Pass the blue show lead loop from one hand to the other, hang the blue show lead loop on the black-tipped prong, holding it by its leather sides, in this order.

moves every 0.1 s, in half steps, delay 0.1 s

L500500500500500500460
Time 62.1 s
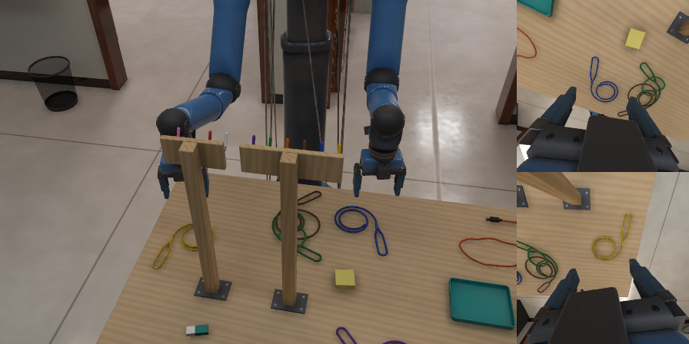C542 R442735490500600500400500499094e465699563 L566735487500600500400500499094e579699562

L503514502500500500460
L508536502500500500460
L514560503
L521582503500500500472
L524594502
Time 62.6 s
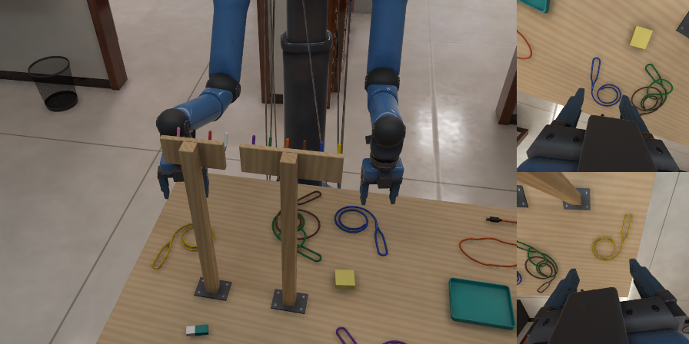C542 R442735490500600500400500499094e465699563 L569745487500600500400500499059e580700564

L525598505
L523592504
L519580504
L512562502
L508544502
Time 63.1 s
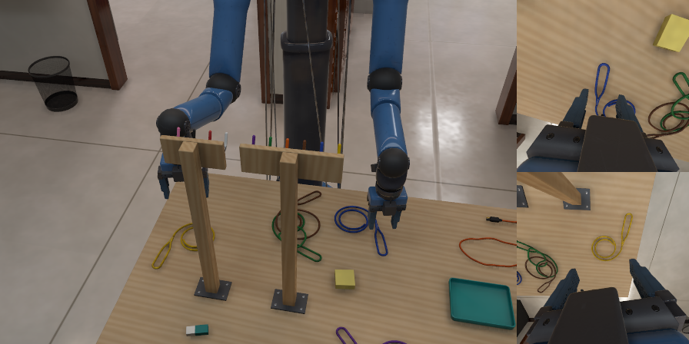C542 R442735490500600500400500499094e465699563 L575771488500600501400500499052e582701567

L504526500
hold
hold
hold
L500502500500500500494
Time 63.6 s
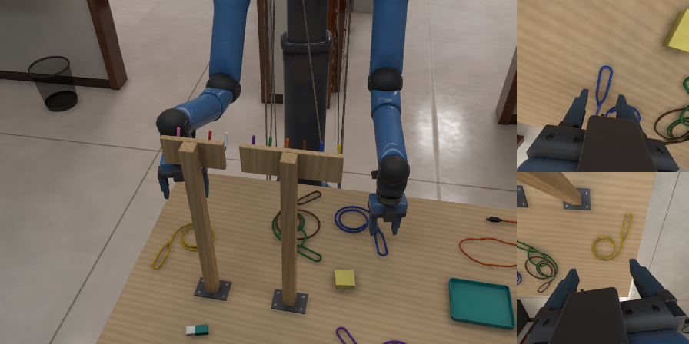C542 R442735490500600500400500499094e465699563 L575775488500600500400500499052e582701566

L498514499
L498526499
L500532500499502502500
L500534500
L500532500
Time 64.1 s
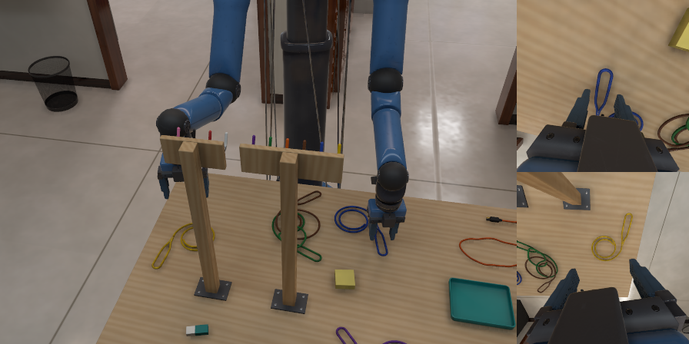C542 R442735490500600500400500499094e465699563 L575782488499600500400499500046e582700564

L500526500
L500520500
L500514500
L499508502
hold
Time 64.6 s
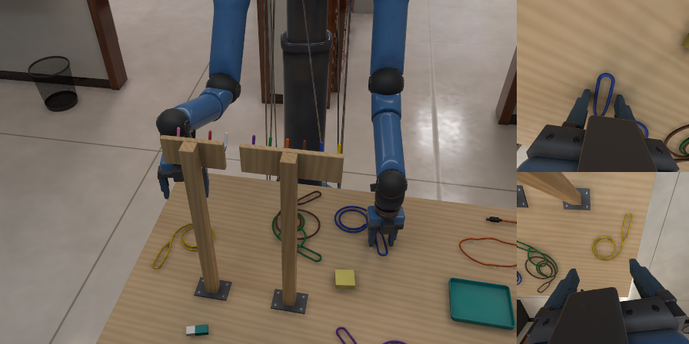C542 R442735490500600500400500499094e465699563 L575787488499600500400499500046e582699562

hold
L500500500500500500474
hold
hold
hold
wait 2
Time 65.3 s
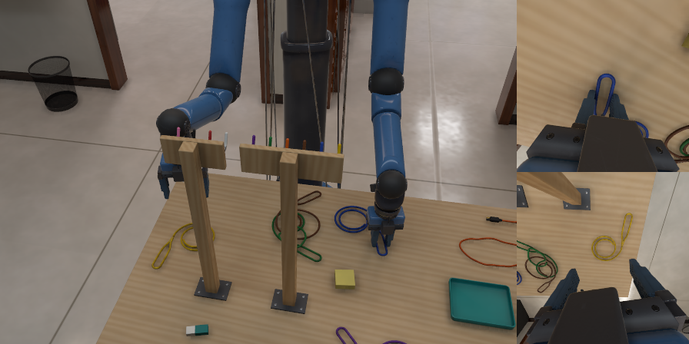C542 R442735490500600500400500499094e465699563 L575787488500600500400500500029e582699562

L499500502
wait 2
R520502514498496496460 L497480501499502502500
R542506528492492493460 L493454501495506504500
R561508542490488490460 L486430501491510508500
R578506549486484485463 L477414503489516512500
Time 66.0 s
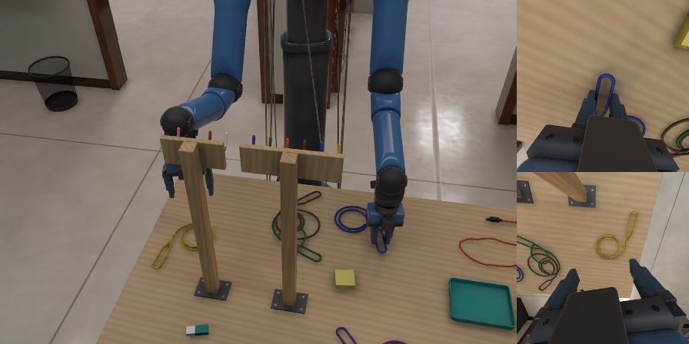C542 R448736494504600496400503495081e469703571 L574780488497600497400497504029e582702568

R589502553482480483500 L471404502485520514500
R592498552481478480500 L467402502483522518500
R591492547482476478500 L465404501482524520500
R586484542482476478500 L465404501483526518500
R582478537481478477500 L465406501483526518500
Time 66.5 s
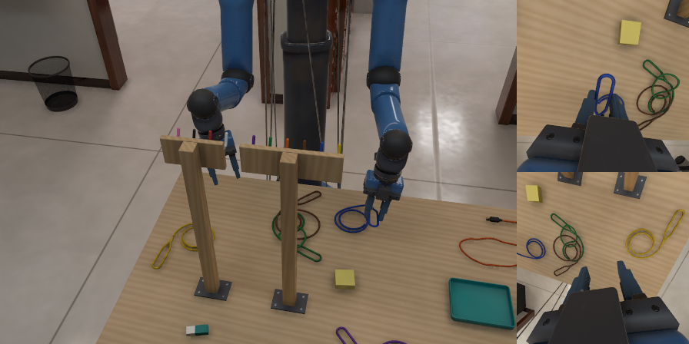C542 R473735508523596483405518473052e476708593 L565754489480597484404485525029e583705578

R578472533480476479500 L465408501482524520500
R574466528480476479500 L464410503482524520500
R570460523481476477500 L466408504480526519500
R563454519481476477500 L467408502480526519500
R558450515482476478500 L467412502482524520500
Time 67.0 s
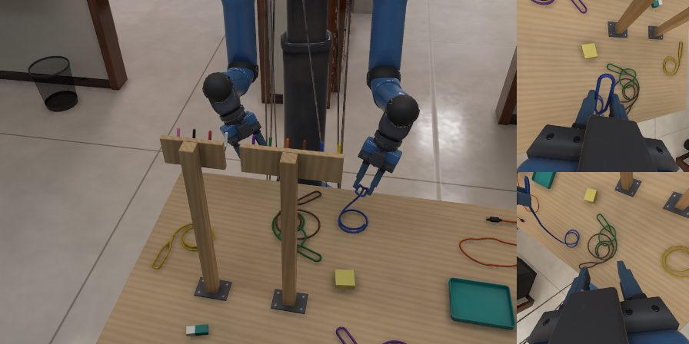C542 R492727516544586473417527451052e478709604 L557731489461589475415477548029e584706579

R556446511482476478500 L467412502482524520500
R552440506480476479500 L468412505482524520500
R547434502480478479500 L468410505482524520500
R542430499481478477500 L468412505483524518500
R537424496481476477500 L469412506483524518500
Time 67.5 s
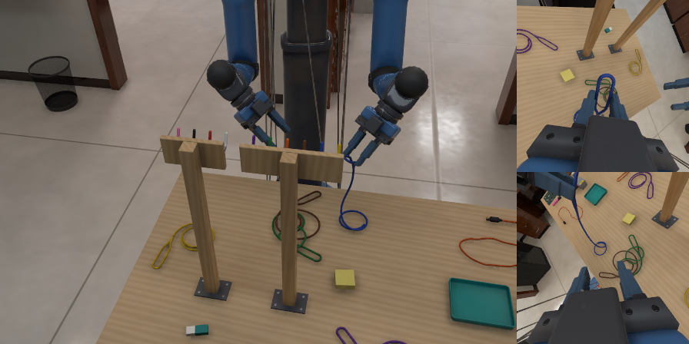C542 R508709519568568471439530427052e478709603 L547703490438573472436474572029e585704573

R533420491481476480500 L469412506482524520500
R529414485481476480500 L469412506482526520500
R526408483481476477500 L468412507482526520500
R521404480481476477500 L471412507482524520500
R515400474480478479500 L473410508482524520500
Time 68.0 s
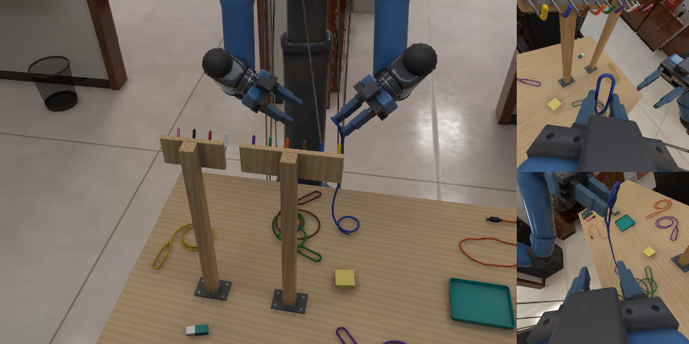C542 R516685515585547478464525410052e475707587 L538679492420556477460479589029e585700563

R510398471481478480500 L472410509480524519500
R504396468483478481500 L472412509480524519500
R501396466483480481500 L473412508483524518500
R497400464483482481500 L474416509483522518500
R492402461484482484500 L479426509486520517500
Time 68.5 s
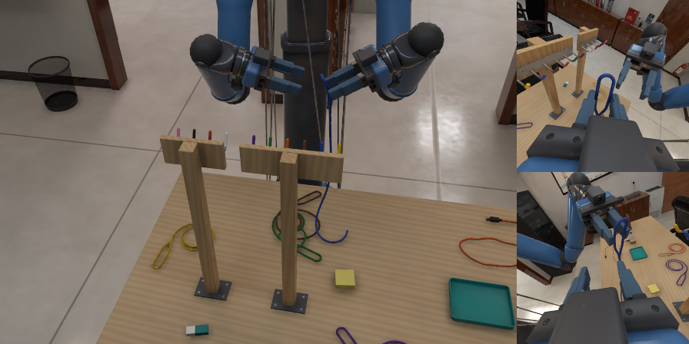C542 R518659508595530490485514402052e471701566 L531656494409540487482489598029e585694553

R489406462486484485500 L483438506488518514500
R489416466489488487500 L487452506490512510500
R489430471492490491500 L490466506493508508500
R492448477493492492500 L495482504
R493464484494496494500 L499494502499502502500
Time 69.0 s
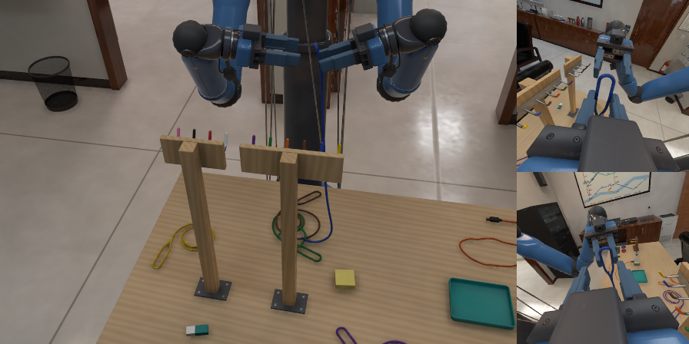C542 R515633497599516502501502400052e466686543 L526640496404528498497499600029e584688545

R495482493497498498500
hold
R502500501
hold
hold
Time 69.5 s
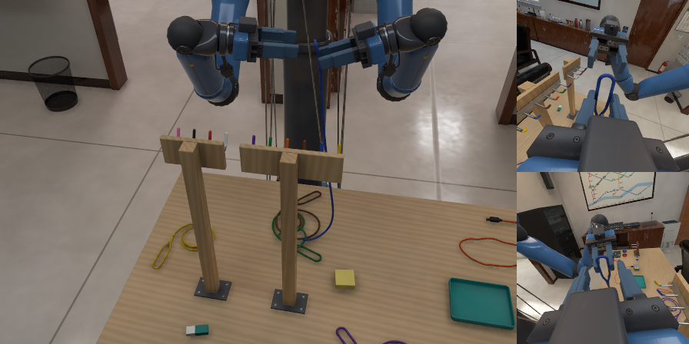C542 R514630495599515503503500400052e466685541 L526640496404527498498500600029e584688545

hold
hold
hold
hold
R512500502
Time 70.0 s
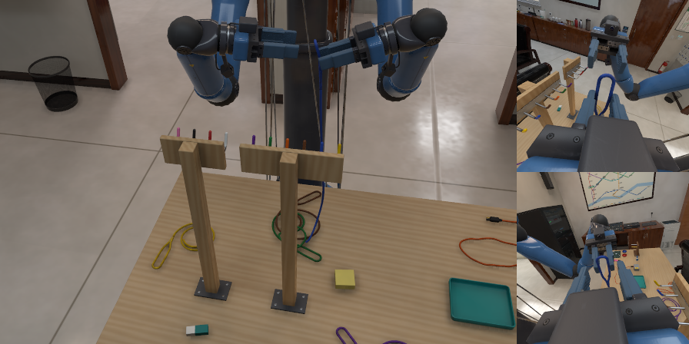C542 R514630495599515503503500400052e466685541 L526640496404527498498500600029e584688545

R528502504502502501500
R536506505
R539506504 L502500501
R536504502
R527502501
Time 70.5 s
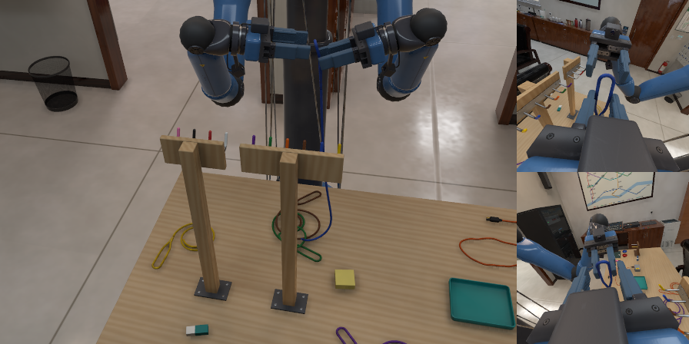C542 R523631496599515502502501400052e471686542 L526640496404527498498500600029e584688545

R521502500
R513502501
R506500501
R502500501
hold
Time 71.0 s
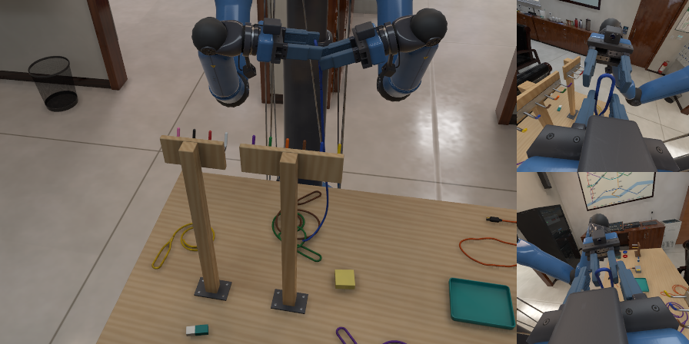C542 R527632496599515502502501400052e473687543 L526640496404527498498500600029e584688545

R500500500500500500468
hold
hold
hold
hold
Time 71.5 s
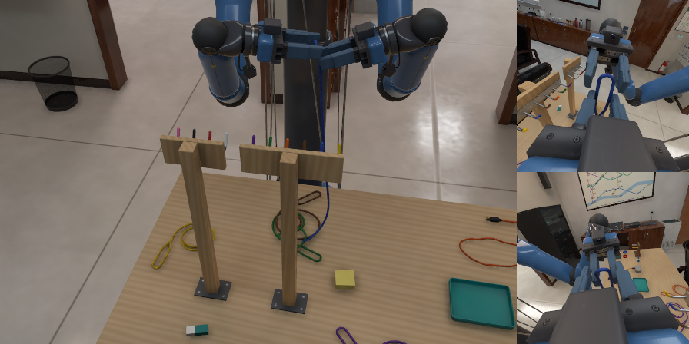C542 R527632496599515502502501400038e473687543 L526640496404527498498500600029e584688545

hold
hold
hold
hold
L500498500500500500523
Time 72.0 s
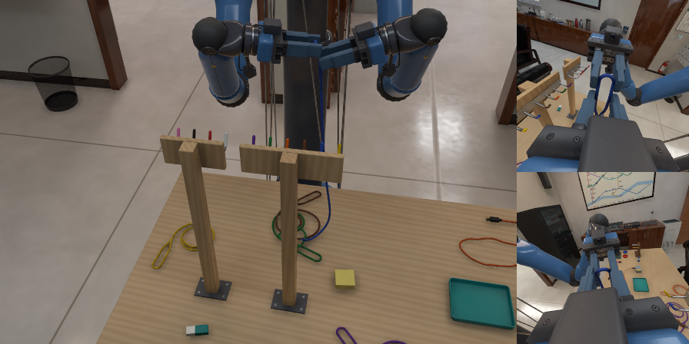C542 R527632496599515502502501400029e473687543 L526640496404527498498499600029e584688545

hold
hold
hold
hold
hold
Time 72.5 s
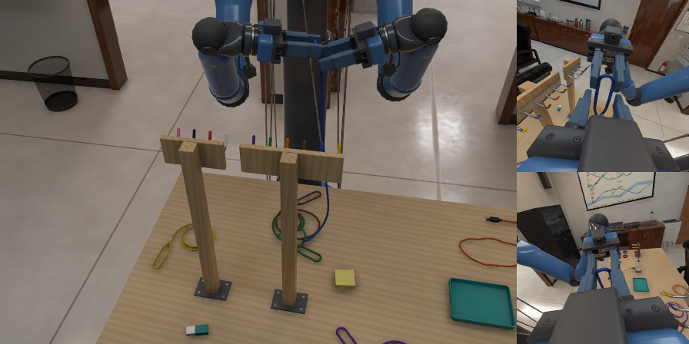C542 R527632496599515502502501400029e473687543 L526640496404527498498499600052e584688545

L504498500
L518492501
R503498499500502500500 L531482497
R506496494502508501500 L538468489
R506494485504516505500 L541458484
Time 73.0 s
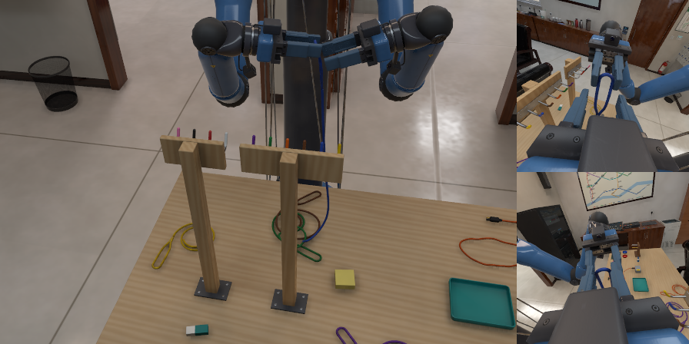C542 R527632495599515501500501400029e473687543 L531637495404527498497500600052e587686542

R503494479506524506500 L535458483
R500496475506530506500 L525462484
R498498476508532507500 L518470489501498498500
R492500477508534507500 L511480493
R485502478508534507500 L506490497500500500500
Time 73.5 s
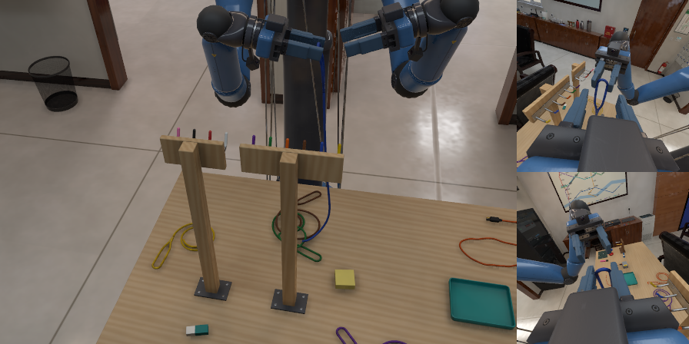C542 R528631489595522477475507404029e474687543 L539627491404528497497499600052e592678535

R482504478508534507500
R479508481508534507500
R473510482508534507500
R469510482508534507500
R465514485508534507500
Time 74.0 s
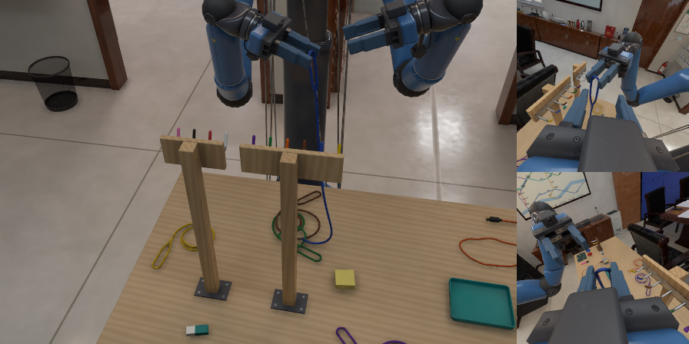C542 R522633484583529452447511416029e475689545 L540627491404528497497499600052e592678534

R462516485508534507500
R459516488509534508500
R456518489509534508500
R453520489508534507500
R449522492508534507500
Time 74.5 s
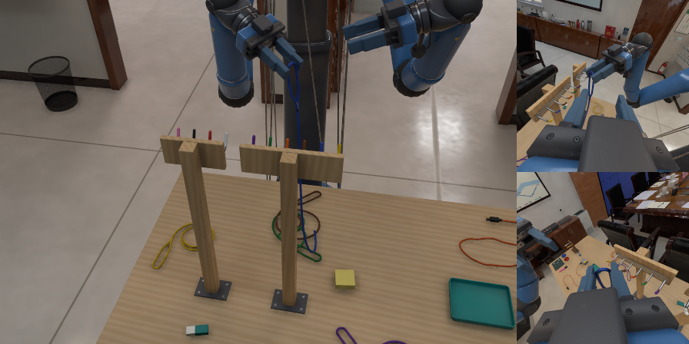C542 R510638479558540429420513442029e476691547 L540627491404528497497499600052e592678534

R444524493509534508500
R440528496509534508500
R437528497507534508500
R433530496507534508500
R429532499509534508500
